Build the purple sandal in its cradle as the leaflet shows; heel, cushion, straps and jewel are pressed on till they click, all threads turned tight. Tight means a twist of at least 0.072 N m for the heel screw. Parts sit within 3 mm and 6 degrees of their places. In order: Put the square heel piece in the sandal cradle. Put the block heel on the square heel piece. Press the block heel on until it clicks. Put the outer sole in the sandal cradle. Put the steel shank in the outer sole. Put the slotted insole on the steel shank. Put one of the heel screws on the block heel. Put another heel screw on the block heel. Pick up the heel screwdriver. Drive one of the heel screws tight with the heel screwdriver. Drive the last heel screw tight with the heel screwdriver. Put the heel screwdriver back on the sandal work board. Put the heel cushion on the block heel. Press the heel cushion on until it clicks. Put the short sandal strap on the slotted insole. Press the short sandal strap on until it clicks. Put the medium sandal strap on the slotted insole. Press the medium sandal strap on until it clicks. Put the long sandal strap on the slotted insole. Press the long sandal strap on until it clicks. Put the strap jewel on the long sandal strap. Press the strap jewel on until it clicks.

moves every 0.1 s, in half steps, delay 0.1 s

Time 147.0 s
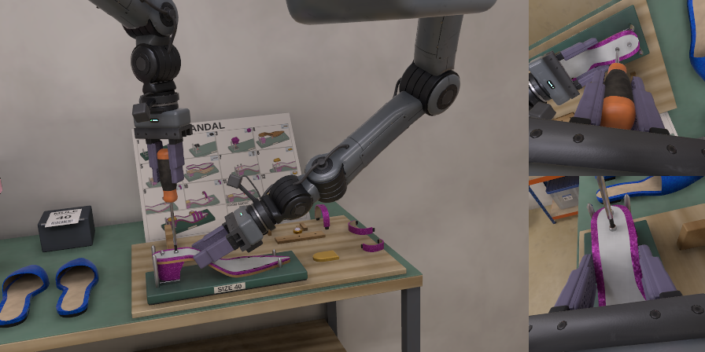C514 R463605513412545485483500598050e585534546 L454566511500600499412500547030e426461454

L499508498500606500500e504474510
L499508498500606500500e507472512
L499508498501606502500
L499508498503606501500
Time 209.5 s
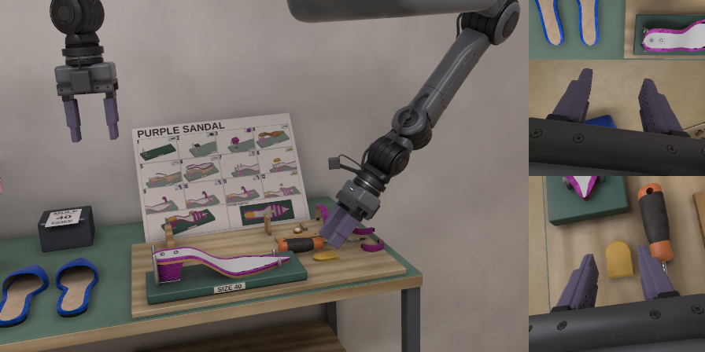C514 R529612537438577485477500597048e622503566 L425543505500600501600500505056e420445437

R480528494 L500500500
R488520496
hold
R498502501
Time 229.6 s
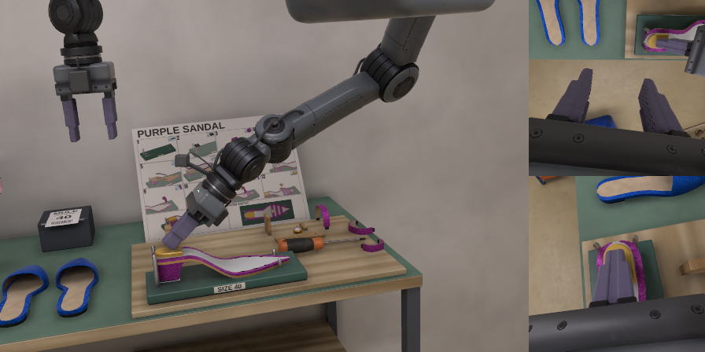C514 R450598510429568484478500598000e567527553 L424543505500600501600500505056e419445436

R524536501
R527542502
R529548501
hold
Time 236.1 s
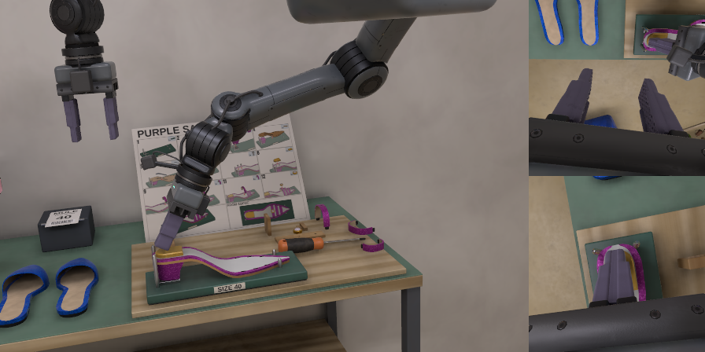C514 R447598510452587489478500598000e550524550 L425543505500600501600500505056e420445436

hold
hold
R502496499499500503540
R503488501499500506540
R501488502498500511540
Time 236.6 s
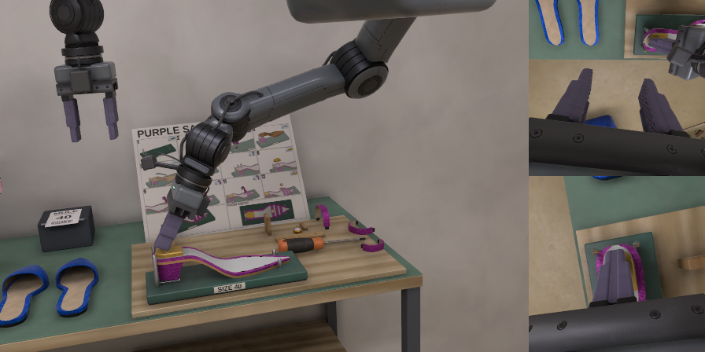C514 R447598510451586489478500598000e550524550 L425543505500600501600500505056e420445437

R501496502497500514540
R503498501495500515536
R503498501495500515500
R503504501499500513500
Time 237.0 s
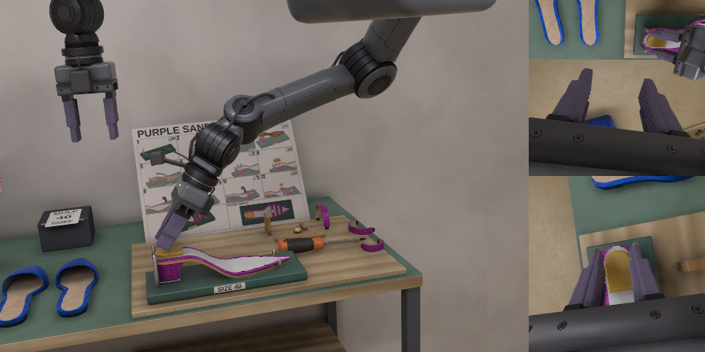C514 R448597510443581487478500598038e556524552 L425543505500600501600500505056e420445436

R503508501499500510500
R500512500
R500516500
R499512498
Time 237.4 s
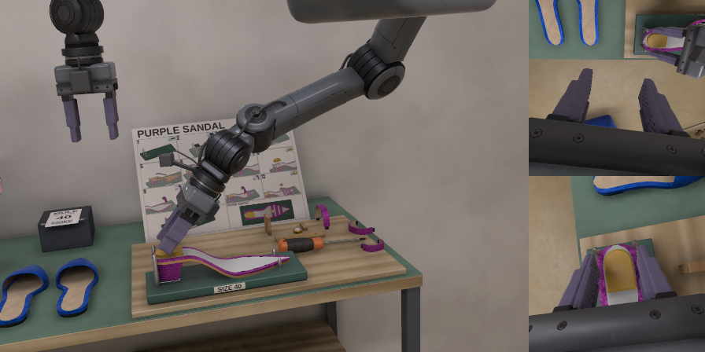C514 R448598510438577486478500598045e559525553 L425543505500600501600500505056e420445436

hold
hold
hold
R500500500500500500497
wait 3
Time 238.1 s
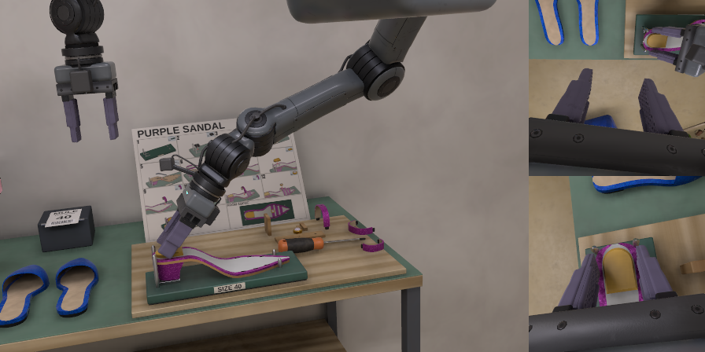C514 R448600510438577486478500598045e559525552 L425543505500600501600500505056e420445437

hold
R500500500500500500497
hold
R500500500500500500497
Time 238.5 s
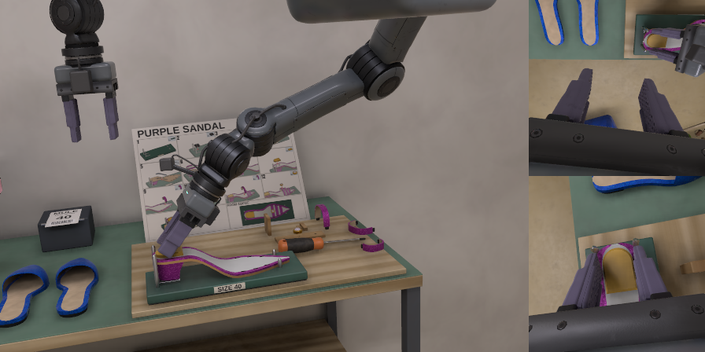C514 R448600510438577486478500598039e559525552 L425543505500600501600500505056e420445437

hold
R500500500500500500497
hold
hold
R500500500500500500497
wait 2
R500496500
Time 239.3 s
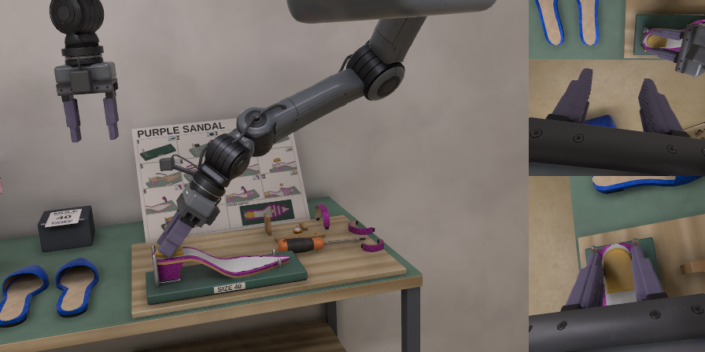C514 R448600510438577486478500598034e559525552 L425543505500600501600500505056e420445437

R500492500
hold
hold
hold
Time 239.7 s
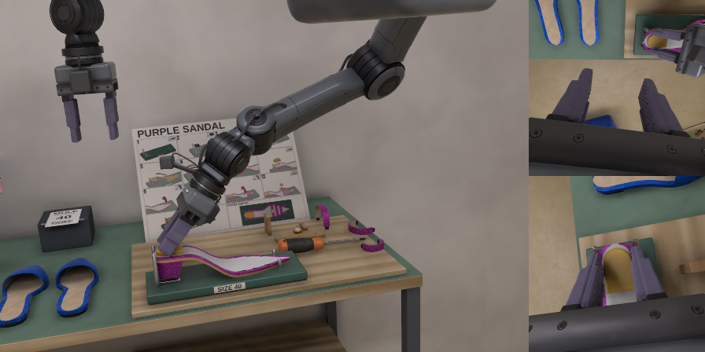C514 R448599510438577486478500598034e559525553 L425543505500600501600500505056e420445437

R500502500
R500506500
hold
hold
hold
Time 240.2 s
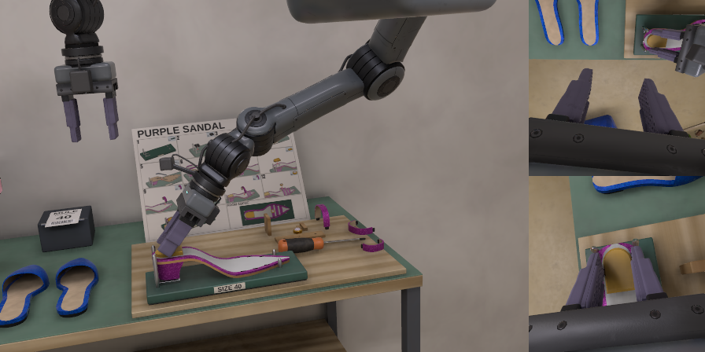C514 R448600510438577486478500598034e559525553 L425543505500600501600500505056e420445437

hold
R500500500500500500512
hold
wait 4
R508486502500500500510
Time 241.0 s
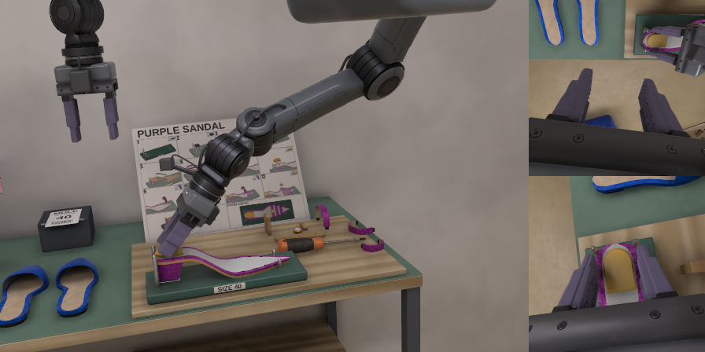C514 R448600510438577486478500598046e559525552 L425543505500600501600500505056e420445437

R522460505
R531446508
R534450509
R528466506
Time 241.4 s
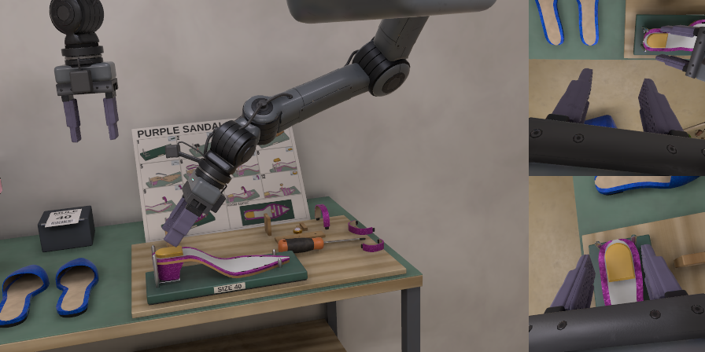C514 R452592511437577486478500598056e563524557 L425543505500600501600500505056e420445436

R511484502
R502496499
hold
hold
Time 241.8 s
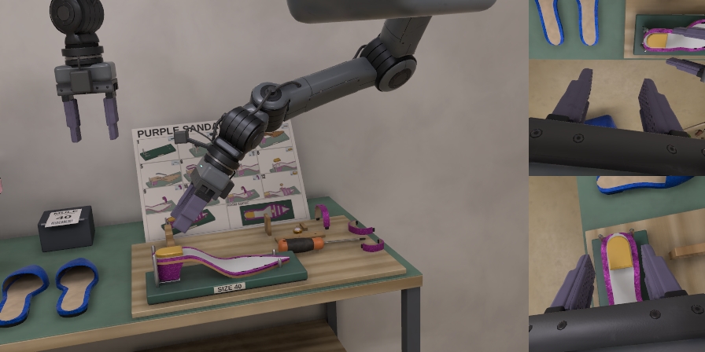C514 R456588512438577486478500598056e566522559 L425543505500600501600500505056e420445436

R509504504493510497526
R520506506487522494500
R537508510479534490500
R547510515471548488500
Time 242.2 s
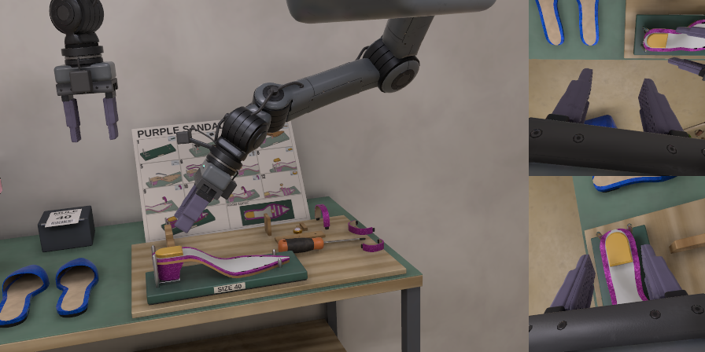C514 R458588512438578487486505599056e569523559 L425543505500600501600500505056e420445437

R561514518463564486500e568526476
R574516519458574482500
R579518521456580483500
R576518523457584485500
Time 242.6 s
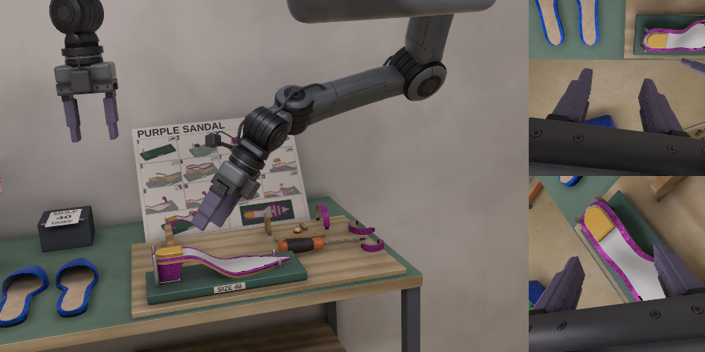C514 R472591516443582493533531589082e583528555 L425543505500600501600500505056e420445436

R578518522458586486500
R578518522459586488500
R580518522461588491500
R579518523464588492500e578502451
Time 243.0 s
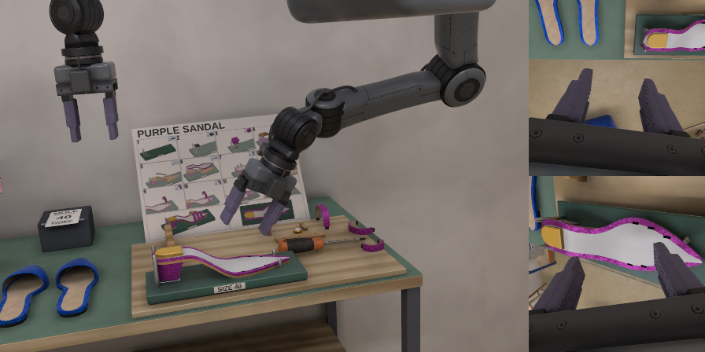C514 R489595521450586501581547536082e600531547 L425543505500600501600500505056e420445436

R578518522465588494500e574500446
R578516522466590495500
R580516522467590497500
R579516523471592499500
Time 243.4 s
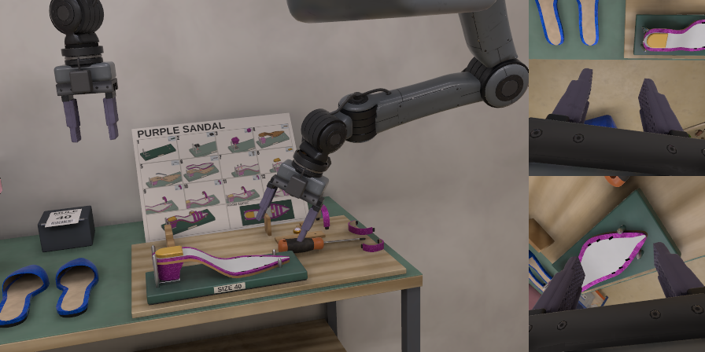C514 R507599526457590508583543464082e617531535 L425543505500600501600500505056e419445436

R579516523474592500500
R578518522475592502500
R578516522477592505500
R578516522479594508500e546480423
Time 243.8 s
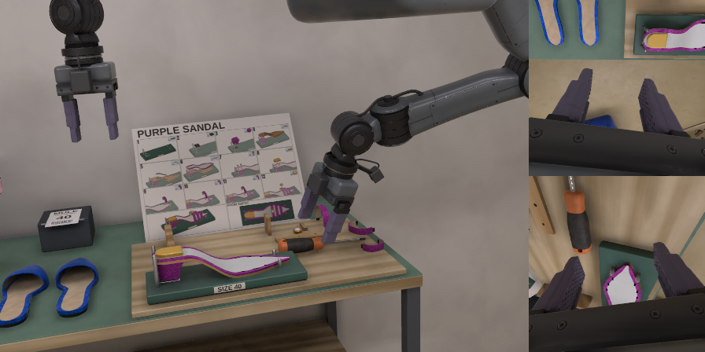C514 R525602531466593516536528411082e631527522 L425543505500600501600500505056e419445436

R580516522482594509500
R580516522482592509500
R576514523486590511500
R572514521489586512500
